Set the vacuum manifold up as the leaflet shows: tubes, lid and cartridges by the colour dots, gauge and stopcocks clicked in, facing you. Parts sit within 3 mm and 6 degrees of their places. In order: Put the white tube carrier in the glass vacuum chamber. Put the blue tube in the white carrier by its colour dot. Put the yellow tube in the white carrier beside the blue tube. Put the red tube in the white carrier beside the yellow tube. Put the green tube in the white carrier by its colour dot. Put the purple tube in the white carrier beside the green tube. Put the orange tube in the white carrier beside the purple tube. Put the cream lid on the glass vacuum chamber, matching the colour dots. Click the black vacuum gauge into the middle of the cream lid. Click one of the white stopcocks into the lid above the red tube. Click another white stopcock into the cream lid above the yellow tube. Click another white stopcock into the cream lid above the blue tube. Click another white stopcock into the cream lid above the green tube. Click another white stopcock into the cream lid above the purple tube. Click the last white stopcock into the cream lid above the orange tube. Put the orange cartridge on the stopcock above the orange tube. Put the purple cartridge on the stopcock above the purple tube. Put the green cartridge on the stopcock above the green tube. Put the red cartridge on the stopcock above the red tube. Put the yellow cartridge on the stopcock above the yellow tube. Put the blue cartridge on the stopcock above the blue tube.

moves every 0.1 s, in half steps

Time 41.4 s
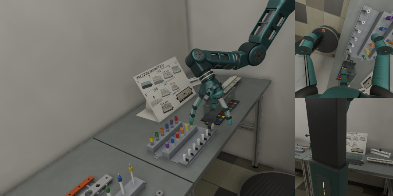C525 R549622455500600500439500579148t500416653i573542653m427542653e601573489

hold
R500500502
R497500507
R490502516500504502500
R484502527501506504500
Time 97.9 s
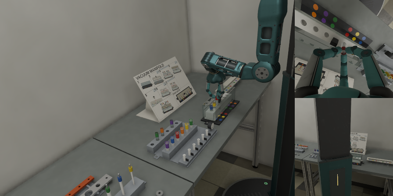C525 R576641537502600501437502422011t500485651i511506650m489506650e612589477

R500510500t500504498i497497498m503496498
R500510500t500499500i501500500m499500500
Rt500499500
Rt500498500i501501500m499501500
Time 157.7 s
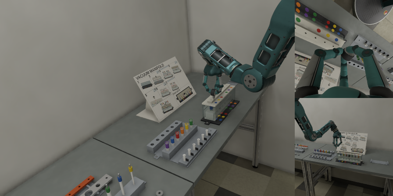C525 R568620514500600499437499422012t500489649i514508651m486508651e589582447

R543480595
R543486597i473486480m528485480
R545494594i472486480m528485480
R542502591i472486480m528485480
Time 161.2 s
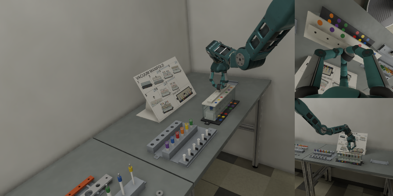C525 R584630546500600501438501422012t500489649i514508650m486508651e591570469

hold
R499504506500500500500
hold
R499506506
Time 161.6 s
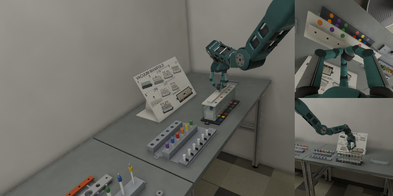C525 R584630546500600500438500422012t500490649i514508651m486508651e591570469

R499506504500500500500
hold
hold
R499502504t500509495i483490490m517490490
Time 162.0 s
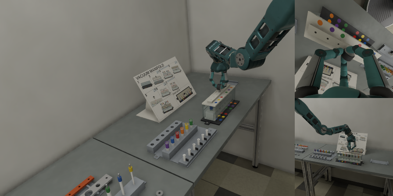C525 R584630546500600500438500422012t500490649i514508651m486508651e591570469

R499498504t500502499i497498499m503498499
R499500504t500499500i501500500m499500500
R499504504t500499500m499501500
R498504502t500498500i500500499m498501499
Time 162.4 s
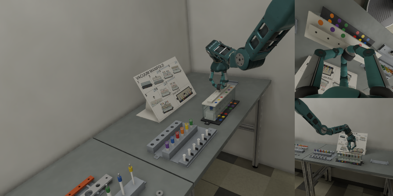C525 R584630547500600500438500422016t500489649i517510652m485509651e591570469

Rt500497500i501500499m498501500
Rt500496500i502501499m497502500
Rm498501500
hold
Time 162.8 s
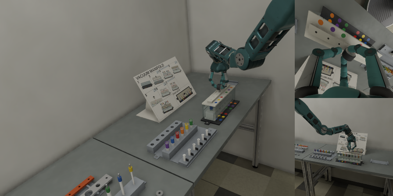C525 R583630547500600500438500422022t500485649i519511651m482510651e591570469

hold
Rt500496501i502501501m498501501
Rt500493502i504502501m497501501
Rt500493502
Rt500494502i501501501m498501501
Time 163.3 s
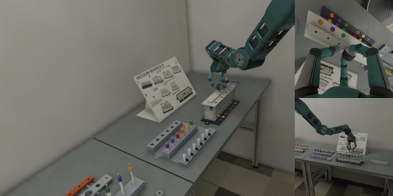C525 R583630547500600500438500422031t500478651i522513652m480512652e591570469

hold
hold
R500490500
R500476500t500502500i498499500m502499500
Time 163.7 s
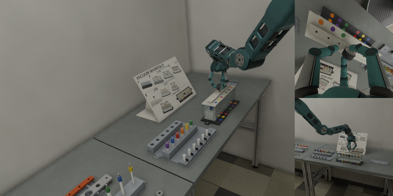C525 R583629547500600501438500422033t500475652i522513652m479512653e591570469

R500458500t500504500i496498500m504498500
R497446496500502500500
R489452479500508500500t500500501i499500500m501499499
R479470457500516500500t500506498i492495497m509495496
